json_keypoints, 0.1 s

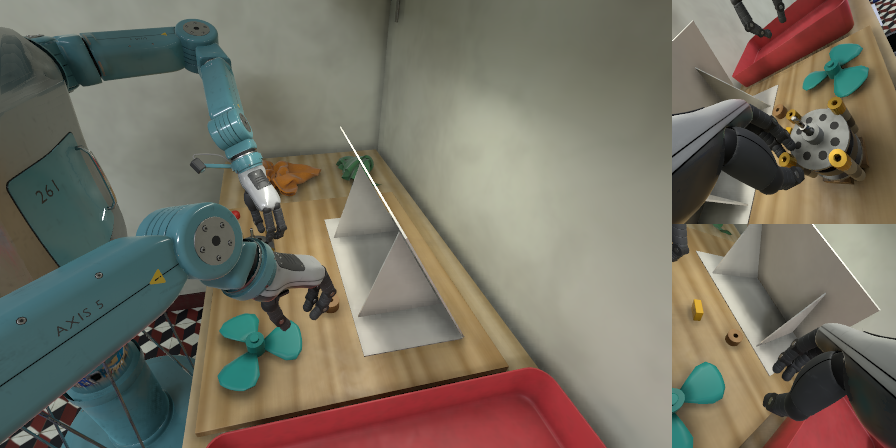R 490 -249 166, 0 0 -100, 92 39 0, 27, tips 15 26 124, 24 68 125, 6 68 125. L 448 30 111, -1 1 -100, -57 82 1, 22, tips 16 -28 124, 24 -65 125, 6 -66 125. Base. Camera 482 -548 547, 16 79 -60, 98 -20 1
{"right": {"points": [490.8, -249.3, 286.4, 468.7, -258.3, 166.5, 511.8, -239.9, 166.3], "thumb": [14.9, 26.1, 124.2], "index": [24.0, 67.5, 125.3], "middle": [6.3, 68.2, 125.3]}, "left": {"points": [449.1, 28.8, 231.2, 435.8, 47.1, 111.5, 459.8, 12.4, 111.0], "thumb": [15.5, -28.3, 124.4], "index": [23.5, -65.4, 125.1], "middle": [6.0, -65.7, 125.4]}, "base": [0.0, 0.0, 0.000]}

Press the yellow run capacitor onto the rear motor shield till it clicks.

{"right": {"points": [490.9, -249.3, 286.2, 468.9, -258.2, 166.3, 511.6, -240.0, 166.1], "thumb": [14.9, 25.7, 124.2], "index": [24.0, 66.7, 125.3], "middle": [6.2, 68.3, 125.2]}, "left": {"points": [452.0, 30.6, 232.4, 433.6, 41.3, 112.5, 469.2, 20.0, 112.3], "thumb": [15.6, -28.3, 124.0], "index": [23.5, -65.0, 125.1], "middle": [5.5, -65.8, 125.4]}}
